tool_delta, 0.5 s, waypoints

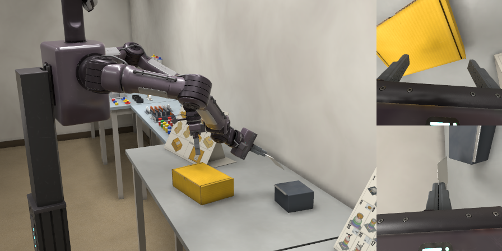R 270 600 1721, 81 52 29, -49 86 -18, 0. L 17 656 1945, 9 98 -17, 0 17 98, 108. Base. Camera 813, -1 27 96, 100 4 0

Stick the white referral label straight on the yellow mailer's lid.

R406552434496491494500 L495496511507490576423 B500500500
